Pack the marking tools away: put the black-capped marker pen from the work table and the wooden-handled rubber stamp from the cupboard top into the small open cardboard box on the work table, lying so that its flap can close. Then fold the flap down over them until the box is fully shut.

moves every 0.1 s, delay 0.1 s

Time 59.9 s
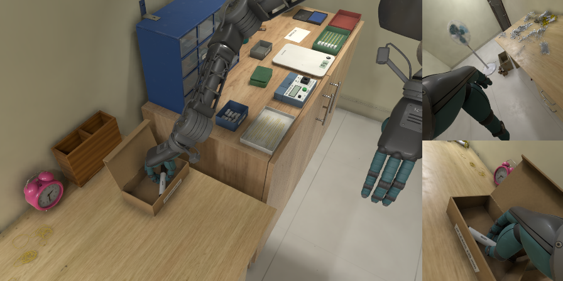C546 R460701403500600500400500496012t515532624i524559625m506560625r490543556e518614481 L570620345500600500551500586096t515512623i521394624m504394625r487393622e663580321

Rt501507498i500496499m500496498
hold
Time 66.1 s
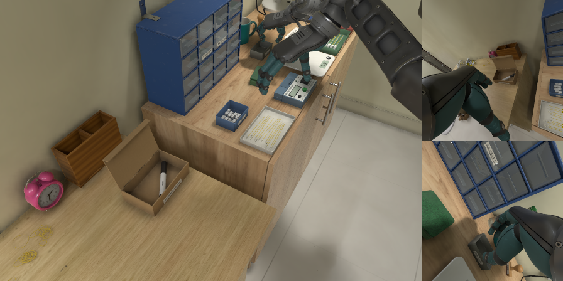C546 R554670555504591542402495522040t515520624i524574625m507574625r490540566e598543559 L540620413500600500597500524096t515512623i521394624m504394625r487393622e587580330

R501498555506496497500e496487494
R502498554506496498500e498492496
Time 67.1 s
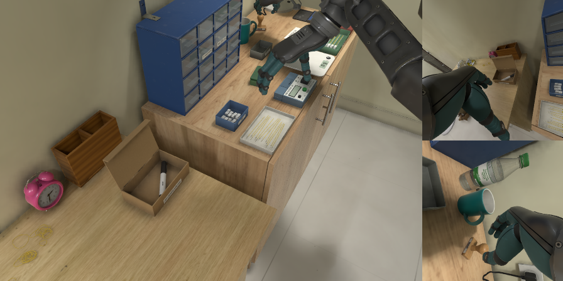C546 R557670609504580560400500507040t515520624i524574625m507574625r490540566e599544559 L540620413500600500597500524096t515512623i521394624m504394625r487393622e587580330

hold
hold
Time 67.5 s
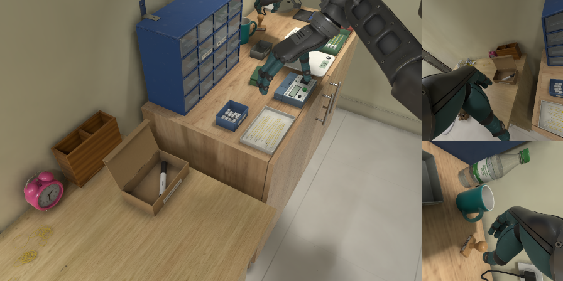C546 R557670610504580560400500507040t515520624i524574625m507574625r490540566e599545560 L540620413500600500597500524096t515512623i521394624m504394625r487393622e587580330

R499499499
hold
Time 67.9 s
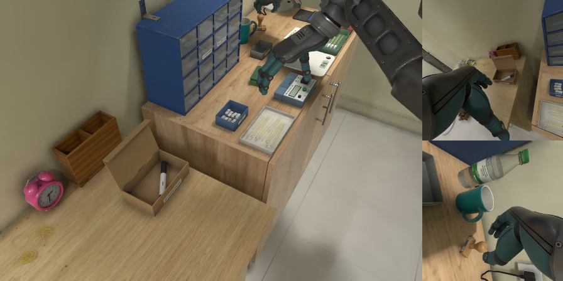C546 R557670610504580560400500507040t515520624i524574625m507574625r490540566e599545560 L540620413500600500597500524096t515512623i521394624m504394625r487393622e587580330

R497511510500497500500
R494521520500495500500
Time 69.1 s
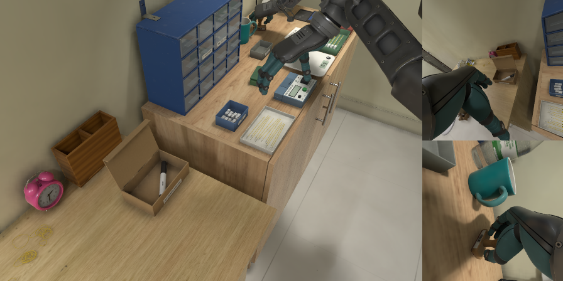C546 R553690622500580560400500500032t515524624i524571625m506572625r490540566e606570565 L540620413500600500597500524096t515512623i521394624m504394625r487393622e587580330

Rt500510500i500489500m500488500
Rt500510500i500488500m500488499
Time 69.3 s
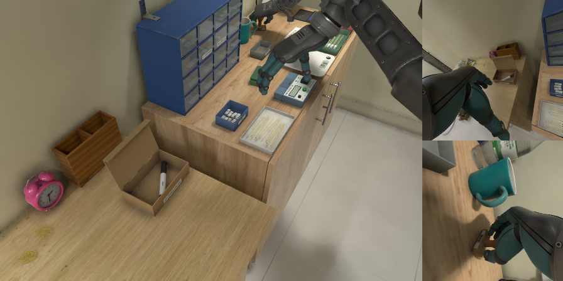C546 R553690622500580560400500500023t515528624i524565625m506566625r490540566e606570565 L540620413500600500597500524096t515512623i521394624m504394625r487393622e587580330

Rt500508500i500495500m500495500
Rt500502500i500497500m500501500
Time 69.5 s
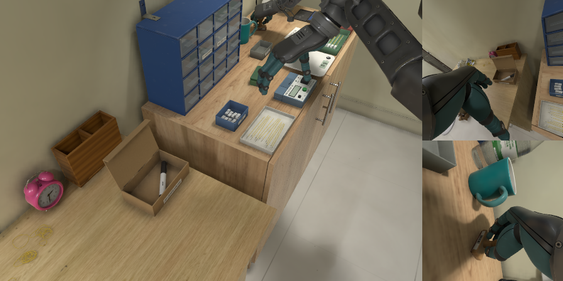C546 R553690622500580560400500500013t515532624i524560625m506561625r490540566e606570565 L540620413500600500597500524096t515512623i521394624m504394625r487393622e587580330

Rm500498499
Rt501508497i499495498m500494497r500500498
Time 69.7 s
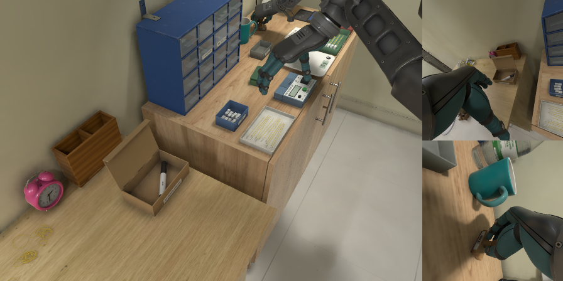C546 R553690622500580560400500500012t515533624i524559625m506562625r490540566e606570565 L540620413500600500597500524096t515512623i521394624m504394625r487393622e587580330

Rt501515494i498492497m500490496r500500497
Rt502516494i498492497r500500497
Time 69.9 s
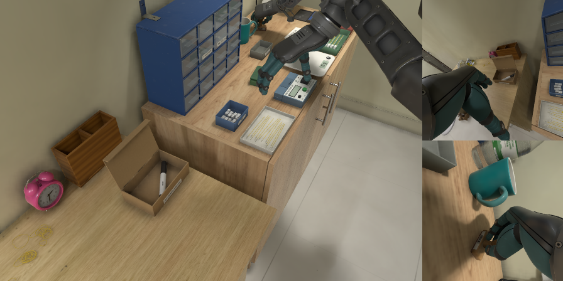C546 R553690622500580560400500500009t515534624i523557625m506560625r490540564e606570565 L540620413500600500597500524096t515512623i521394624m504394625r487393622e587580330

Rt501513495i499494498m499492497r500500497
Rt500510497i500496499m499494498r500500497
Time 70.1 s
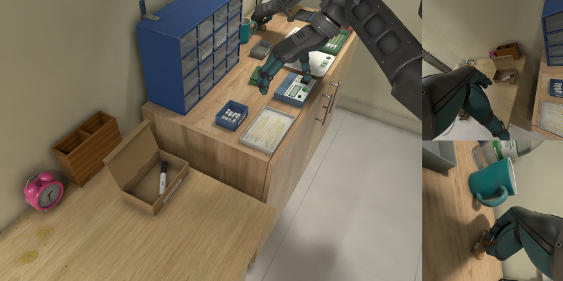C546 R553690622500580560400500500008t516535623i523557624m507559625r490540563e606570565 L540620413500600500597500524096t515512623i521394624m504394625r487393622e587580330

Rt500509497r500500497
Rr500501497
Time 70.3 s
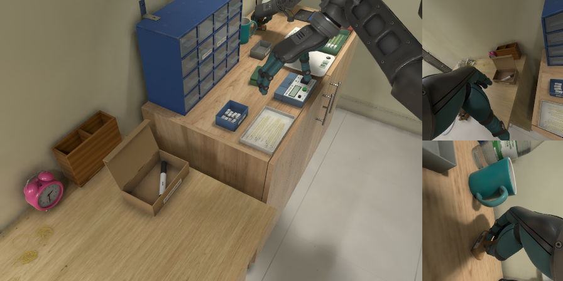C546 R553690622500580560400500500008t516535623i524557625m506560625r490540560e606570565 L540620413500600500597500524096t515512623i521394624m504394625r487393622e587580330

R500497500t500510497i499495498m500493497r500501497
R502480500
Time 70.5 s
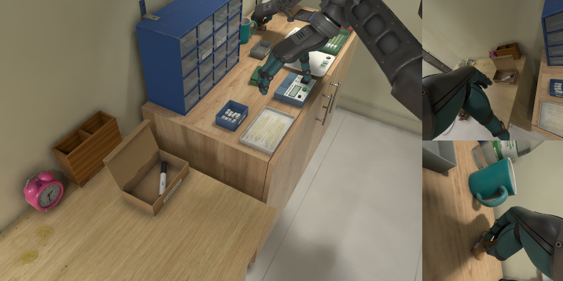C546 R553689622500580560400500500008t516535623i524556624m506559625r490541558e606570565 L540620413500600500597500524096t515512623i521394624m504394625r487393622e587580330

R506462499
R514459492499501501500i499497499r500501499
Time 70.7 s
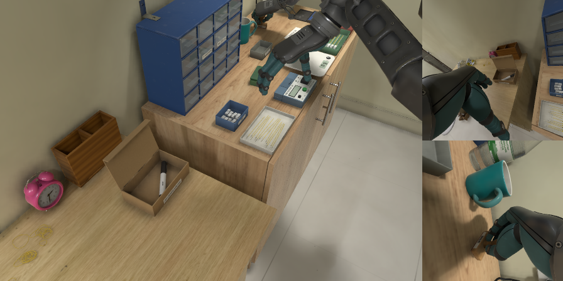C546 R554684621500580560400500500007t516535623i523555624m506559625r490541557e605567565 L540620413500600500597500524096t515512623i521394624m504394625r487393622e587580330

R523469480496502502500t500513496i499496499m499492497
R523482464494504503500t500515495i499495498m499491496r500501499e490465490
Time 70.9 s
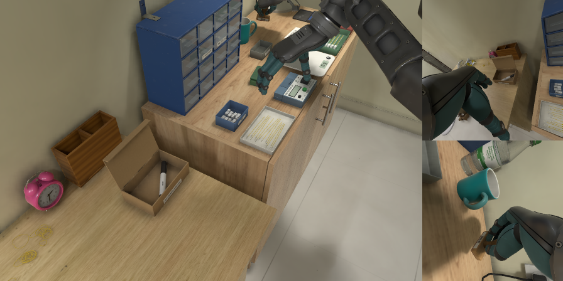C546 R559675618499581558400499501007t516535623i523556624m506559625r490542557e602552562 L540620413500600500597500524096t515512623i521394624m504394625r487393622e587580330

R515488453493505503500
R505492448493505503500
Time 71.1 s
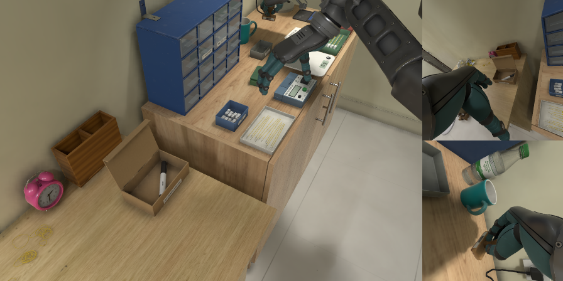C546 R562673610499583555400497504006t516536623i523555624m506559625r490543556e601548561 L540620413500600500597500524096t515512623i521394624m504394625r487393622e587580330

R499492447493504504500t500513496i499496499m500491497
R494493446493504504500
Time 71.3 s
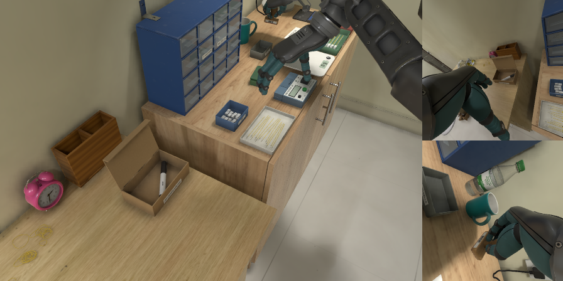C546 R563671596499587550401494508006t516536623i523555624m506559625r490543556e600542559 L540620413500600500597500524096t515512623i521394624m504394625r487393622e587580330

R491493447493505504500t500512496e496487494
R488493447493505504500t499511496i499497499m500492496e495490495
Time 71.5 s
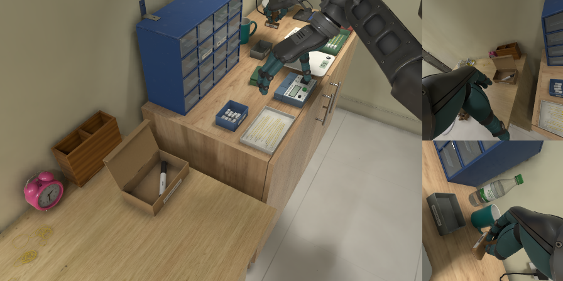C546 R562669587498588547401492511006t516535624i523555624m506559625r490543556e600540558 L540620413500600500597500524096t515512623i521394624m504394625r487393622e587580330

R488493447493504503500t499509497i500498499m500493497e497493496
R487493448493504503500t499507498i500499500m500494498e500495498
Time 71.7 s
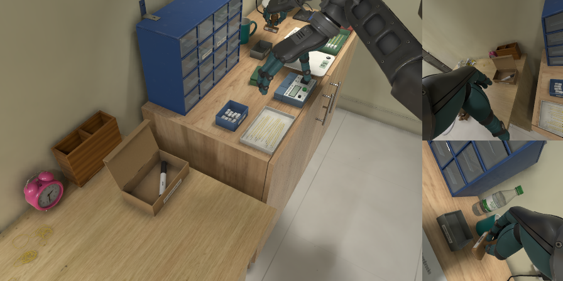C546 R559668576497591542402490515007t516535624i523555624m506559625r490543556e598538557 L540620413500600500597500524096t515512623i521394624m504394625r487393622e587580330

R487493448492504504500e501499500
R488493448492505504500t498507498e500503501
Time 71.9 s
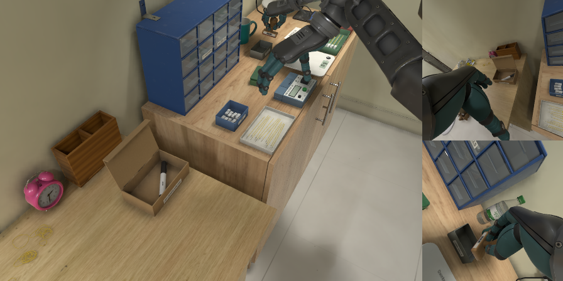C546 R556666562496593536403488520007t516535624i523555625m506559626r490543556e599537557 L540620413500600500597500524096t515512623i521394624m504394625r487393622e587580330

R489493447493505504500t498506498i500499500m500495497e500507503
R490493447493504504500t498505499i500501500e501512504
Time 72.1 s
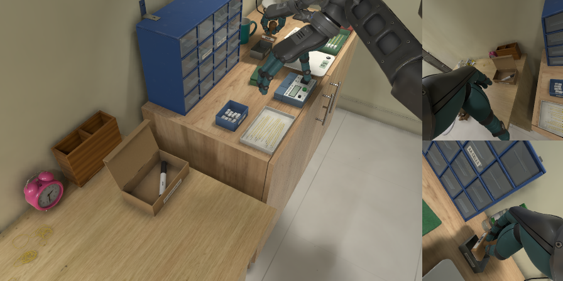C546 R553665550494595532404486524007t515534624i523555625m506559626r490543556e598538557 L540620413500600500597500524096t515512623i521394624m504394625r487393622e587580330

R492493450493504504500t499504499m500496498e503515506
R496496469r500500501e502511504
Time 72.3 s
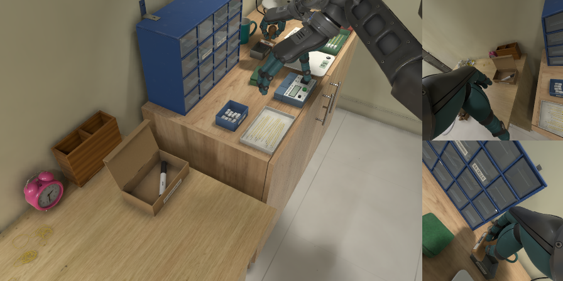C546 R551663539492596527405485528008t515534624i523556625m506559625r490543556e599541558 L540620413500600500597500524096t515512623i521394624m504394625r487393622e587580330

R499498489t499505498m500497499
hold
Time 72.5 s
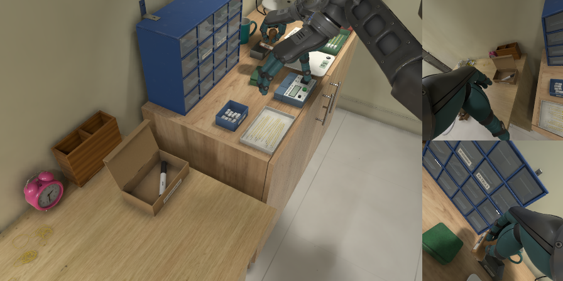C546 R551663536492596526405485529009t515534624i523556625m506559625r490543556e599542559 L540620413500600500597500524096t515512623i521394624m504394625r487393622e587580330

R500500501t499503499r500499502
Rt499505498
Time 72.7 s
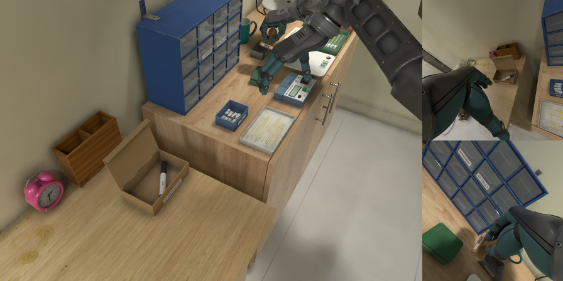C546 R551663536492596526405485529009t515534624i523556625m507559625r490543557e599542559 L540620413500600500597500524096t515512623i521394624m504394625r487393622e587580330

Rt499506498m500496498
Ri500499500r500501499
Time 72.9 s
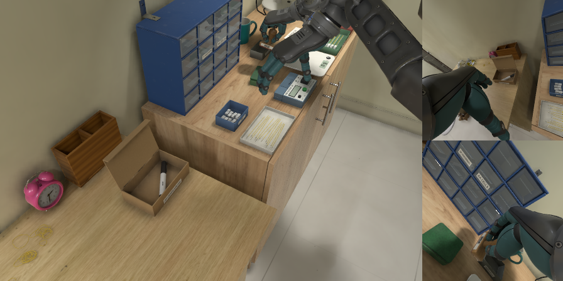C546 R551663536492596526405485528009t515534624i523556625m507559625r490542558e599542559 L540620413500600500597500524096t515512623i521394624m504394625r487393622e587580330

R500501500t499507498m499495498r500501498
Rt499508498m499494498
